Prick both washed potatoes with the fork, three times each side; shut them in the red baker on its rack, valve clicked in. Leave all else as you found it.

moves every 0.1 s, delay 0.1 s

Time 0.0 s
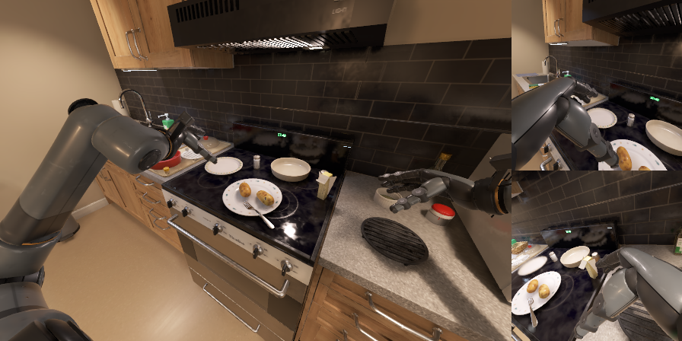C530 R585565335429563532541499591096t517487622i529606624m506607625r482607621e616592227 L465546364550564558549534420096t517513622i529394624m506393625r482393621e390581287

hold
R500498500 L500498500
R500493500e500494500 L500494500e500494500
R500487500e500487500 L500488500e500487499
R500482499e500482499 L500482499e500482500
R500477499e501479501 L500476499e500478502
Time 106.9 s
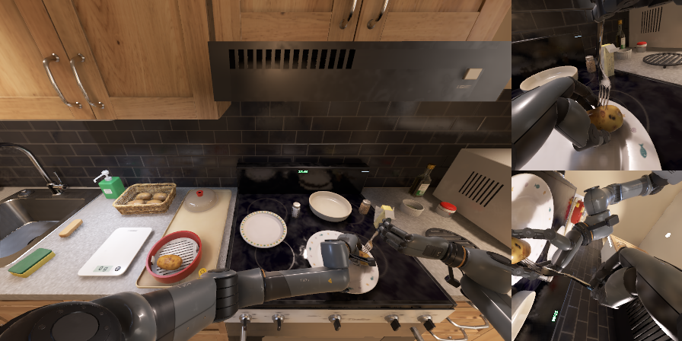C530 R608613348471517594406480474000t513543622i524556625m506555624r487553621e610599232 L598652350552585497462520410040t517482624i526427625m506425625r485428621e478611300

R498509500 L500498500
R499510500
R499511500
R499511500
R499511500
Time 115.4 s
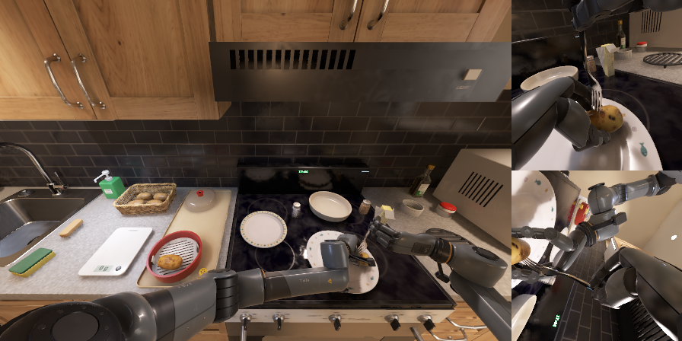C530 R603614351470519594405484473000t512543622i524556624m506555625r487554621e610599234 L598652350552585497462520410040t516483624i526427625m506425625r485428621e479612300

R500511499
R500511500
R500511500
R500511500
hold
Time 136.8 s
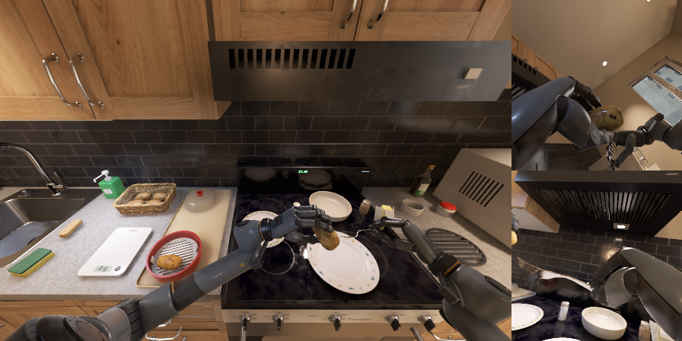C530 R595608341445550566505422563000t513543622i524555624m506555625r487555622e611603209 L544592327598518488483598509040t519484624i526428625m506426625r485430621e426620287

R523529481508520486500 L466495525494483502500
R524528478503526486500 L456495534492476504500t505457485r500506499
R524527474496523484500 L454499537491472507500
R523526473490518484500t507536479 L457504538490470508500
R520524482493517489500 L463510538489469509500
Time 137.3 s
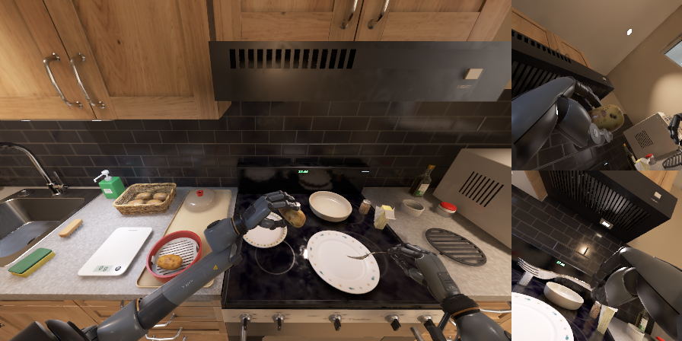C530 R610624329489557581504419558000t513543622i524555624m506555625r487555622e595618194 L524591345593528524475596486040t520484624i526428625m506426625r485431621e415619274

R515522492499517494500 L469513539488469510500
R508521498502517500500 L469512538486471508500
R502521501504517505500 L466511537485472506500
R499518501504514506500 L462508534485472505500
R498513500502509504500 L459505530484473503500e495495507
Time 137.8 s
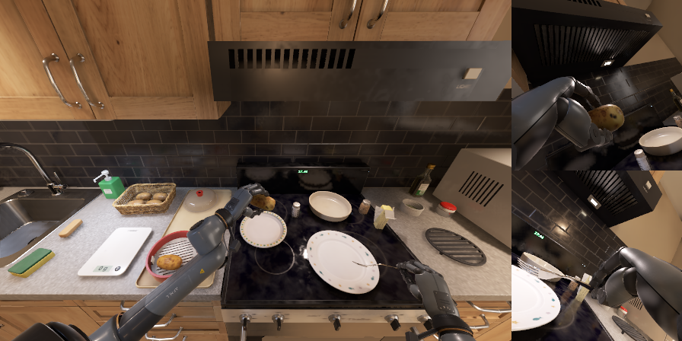C530 R616636326516558580520419555000t512543622i524555624m506555625r487555622e571629193 L504599367564552557479583449040t520484624i526428625m506427625r485431621e412619265

R499507499501505502500 L455505527482475501500
R500503499 L451506523480476500500
L448511518478480500500t505457485
L446515513476485500500
Rt506536480i498479490 L449518506476491500500
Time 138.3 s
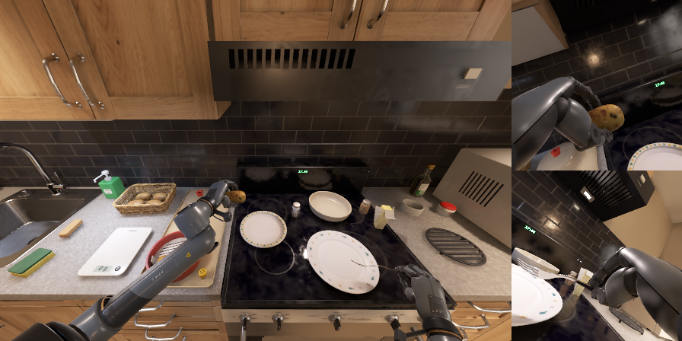C530 R616639325520557579525419552000t512543622i524555624m506555625r487555622e560631197 L477604380538575554505557418040t521484624i526427625m506427625r485432621e405614269

L456517499477496499500e470466500
R500499500500500501500 L463516493479501498500
L469515490481505498500
L472515486483508497500
R500500500 L474516483487510496500
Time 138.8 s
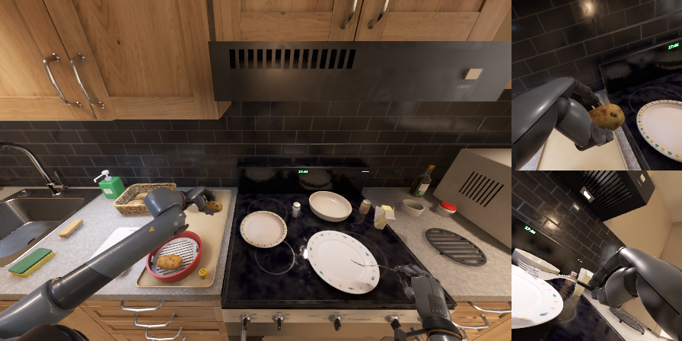C530 R616639326519558579526419552000t512543622i524555624m506555625r487555622e560631197 L457614377539589524507523403040t522483624i526427625m506427625r486432621e390596268

L471518480491512495500
L467520478494512495500
L465521479499511496500
L465521481503510496500
L466521483505509497500
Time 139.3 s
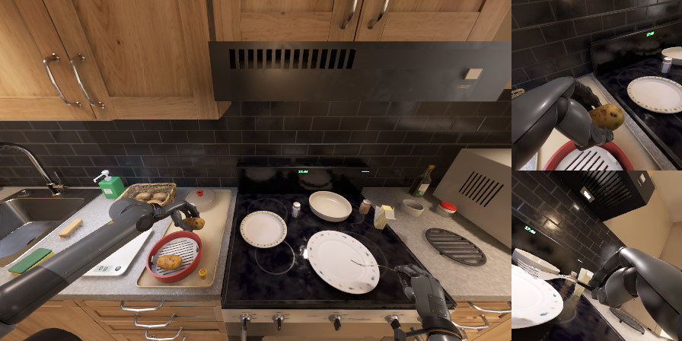C530 R616639326519558579526419553000t512543622i524555624m506555625r487555622e560631198 L439626365549587501485509402040t522483624i526427625m506427625r486432621e383586256

L470520485506508498500
L479515489506506499500
L487510493504505499500
L494505496502503499500
Rt506536479 Lt502458485r500505498
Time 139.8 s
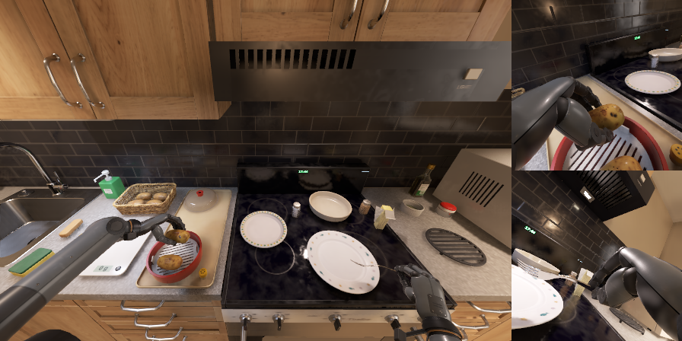C530 R616639326519558579526419553000t512543622i524555624m506555625r487555622e561631198 L427634359552585503475519405040t522483624i526427625m506427625r486432621e386591247

hold
hold
R499502500 L500504500
R499506500 L500509500
R497512501501500501500 L499512500
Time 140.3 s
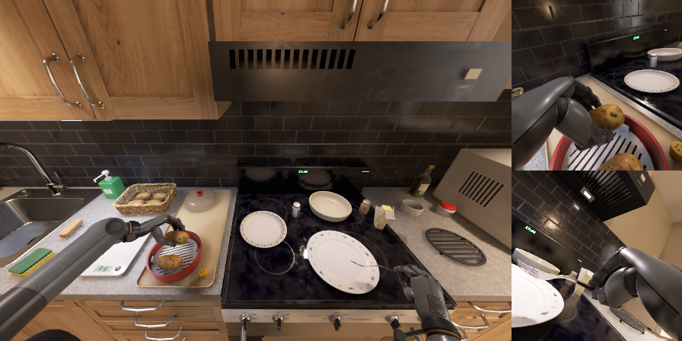C530 R616639326519558579526419553000t512543622i524555624m506555625r487555622e560631198 L426635359553585503474520406040t522483624i526427625m506427625r486432621e386592246

R496519502501500502500 L499513500
R495523502501501502500 L500515500
R495523502501501502500 L500516499
R496519501 L500516499
R497515501500501501500t503528486i499484493m500491495r501494498 L500515500500500501500
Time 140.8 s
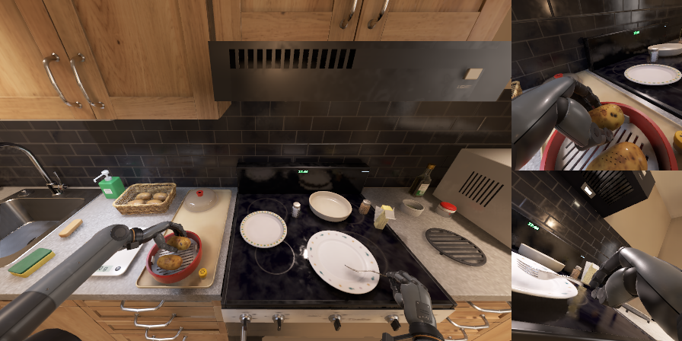C530 R613650327518557580529419551000t512543622i524555624m506555625r487555622e553632202 L426644359553585503474520406040t522483624i526427625m506427625r486432621e388595247

R499509500t501510496i500495498m500497498r500498499 L501510500
R499503500t500499500i500501500m500501500r500501500 L500505500t500467491i499518495m500509497r500503499
R500502499t500499500i500501500m500501500r500501500 Lt500488498i500506499m500503499r500501500
Rt500499500i500501500m500502500r500502500 L500501499t500501500i500499500m500499500r500499500
Rt500498500i500502500m500502500r500503500 Lt500501500i500499500m500499500r500499500
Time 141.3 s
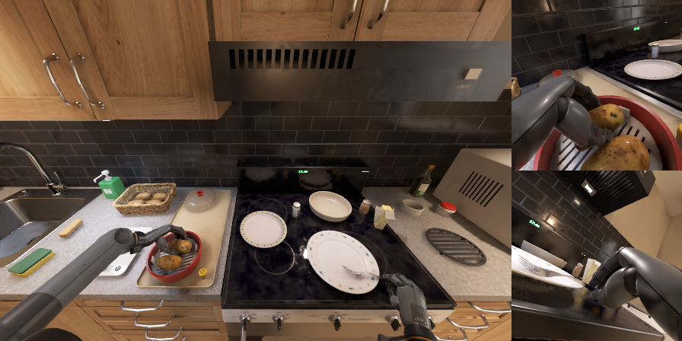C530 R613654327518557580530419551001t512540623i524557625m506557625r487556622e550632205 L426648359552585503474520406041t522484624i526426625m506426625r485431621e389597248

R500500500t500494500i501505500m500505500r499506499 Lt500502500i500499500m500499500r500498500
Rt503486500i501511500m500509500r499508499 Lt500502500i500498500m500498500r500498500
Rt504489501i501508500r499508499 Lt499505500i500495500m500495500r499493500
Ri500504500 Lt497506500i501494500m500494500r499490500
Rt502498501 Lt495504500r499491500
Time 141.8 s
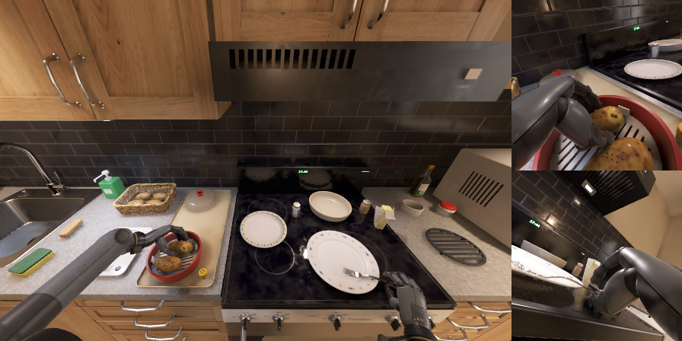C530 R613654327518557580530419551020t514529623i525566625m506565625r486565621e550632205 L426648359552585503474520406047t522487624i526423625m506423625r485428621e389597247

Rt502498500 Lt494502499
Lt495500499
Lt496499499
Rt501497500
hold
L500499500t500499500
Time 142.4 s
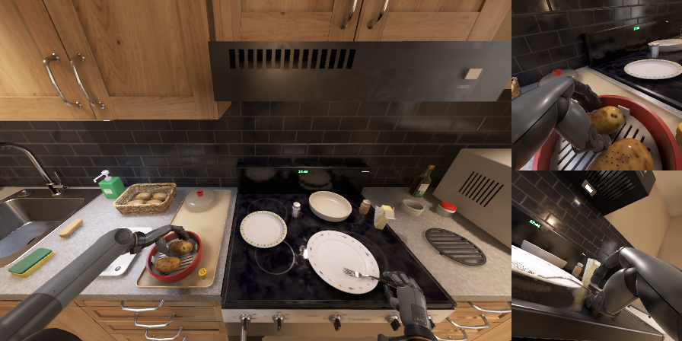C530 R613654327518557580530419551022t517528623i525566625m506567625r486567621e550632205 L426648359552585503474520406054t515489623i527419625m506419625r484419621e389597247

Rt500497501 L500495500
L499489500t502499501
R498501496 L497477501
R497501492 L496466501
R495500488 L497466501
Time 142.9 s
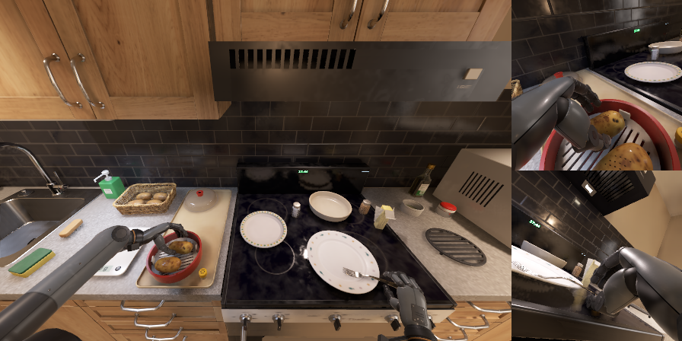C530 R613653327518557580530419551023t518528623i525566625m506567625r486567621e550632204 L426644359552585503474520406053t515488623i527419625m506419625r484419621e388595247

R495499486t499496501 L498471501t501500500e494489500
R497497487 L499483500e496492500
R500492489 L499494500
R503481486
R506471481t500501500
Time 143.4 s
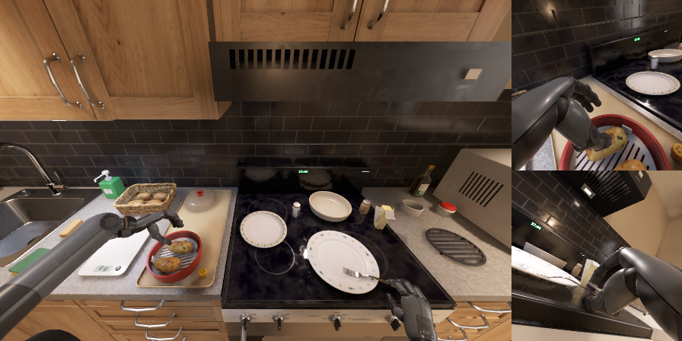C530 R611652320519557580530419551025t517525624i525566625m506567625r486567621e548632197 L424630359552585503474520406053t517488624i527419625m506419625r484419621e386591247

R507465477t500502499
R507465476
R506469479
R504476485
R502486492 L500500501
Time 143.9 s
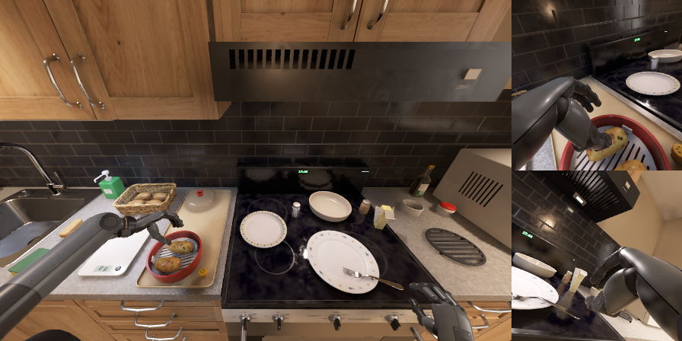C530 R614635308519557580530419551024t517527623i525566625m506567625r486567621e556628182 L424630359552585503474520406053t517488624i527419625m506419625r484419621e385591247

R501495497
hold
hold
hold
Lt500501500i500499500m500501499
Lt500506501i501493501m500511495r500506499
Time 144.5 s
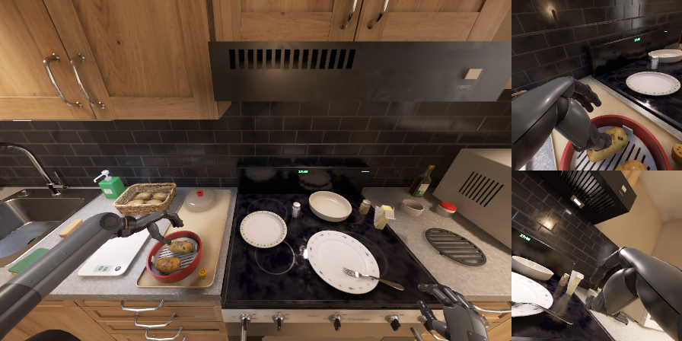C530 R615631306519557580530419551024t517527623i525566625m506567625r486567621e557626178 L424630359552585503474520406053t517488624i527419625m506419625r484419621e386591247

Lt500515501i502484501m500529480r502526488
Lt500521499i502482500m500534462r503537469
Lt500519497i501484498m500524458r502532453
Lm500510475r501516463
Lm500503491
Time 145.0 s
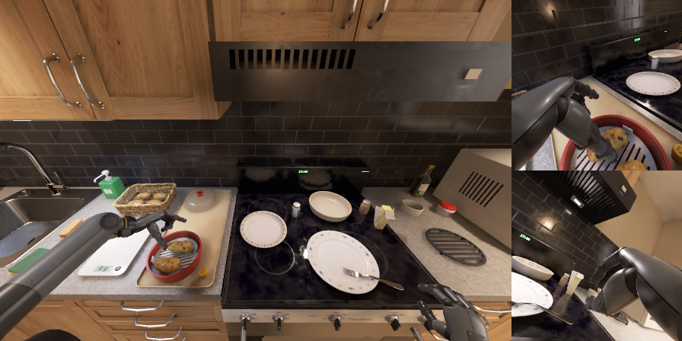C530 R615631306519557580530419551024t517527623i525566625m506567625r486567621e557626178 L424630359552585503474520406065t517508623i529399625m506454588r487456590e386591247

Lm500500495r500501493
Lr500500495
L500500503500498500500t500495502i499505501r500499496
L500500509499495499500t500489502i499511501
L500500524497489499500i499510500
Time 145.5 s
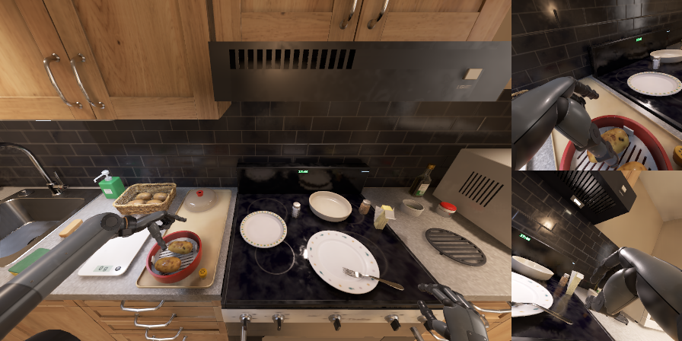C530 R615631306519557580530419551024t517527623i525566625m506567625r486567621e557626178 L424630361552585504476520405066t517511622i528401626m506456575r487460567e386591247

L499500544495480500500t500488501i499507499
L498500558493473500500i499506499
L499500565493469500500i500503500e509508548
L499499567494468500500t500496499i500504500
L499499567494468500500t500501500i500505500
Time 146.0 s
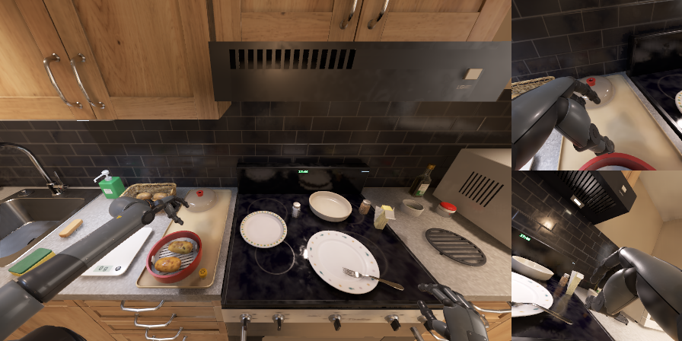C530 R615631306519557580530419551024t517527623i525566625m506567625r486567621e557626178 L423631385549586514513509401046t517497624i527412625m506456575r487460567e386590265

L500500567493467500500t501487500i499518498m500501498r500500498
L500500568493467500500t500499500i500501500m500501500r500500499
L501500563493469500500t500501499r500500501
L501500554494473501500t500503499m500500501r500500501
L501499537496481501500
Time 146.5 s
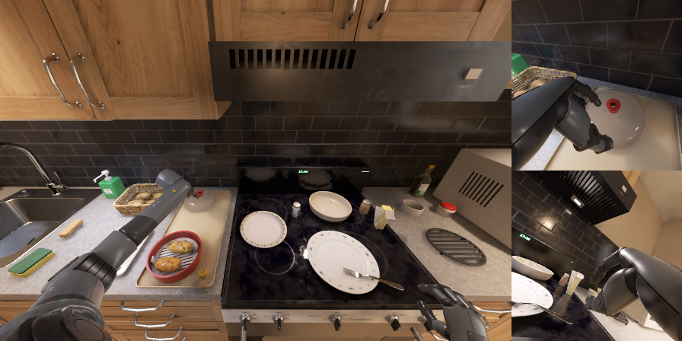C530 R615631306519557580530419551024t517527623i525566625m506567625r486567621e557626178 L422631424536589529570495429040t517493624i527417625m506457575r487460567e408597299

L501498518499490501500t500499500i500499500
L500499505500496501500
hold
hold
hold
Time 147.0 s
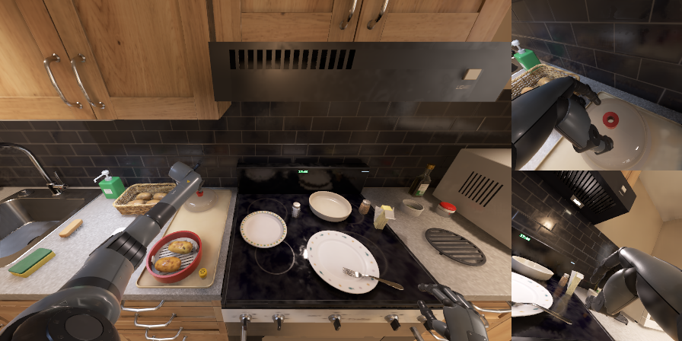C530 R615631306519557580530419551024t517527623i525566625m506567625r486567621e557626178 L422631432531590531579494439040t517493624i527415625m506457575r487460567e420594312

hold
hold
L501506504t500499500i500502500
L501513510t500497500i500504500
L503521514
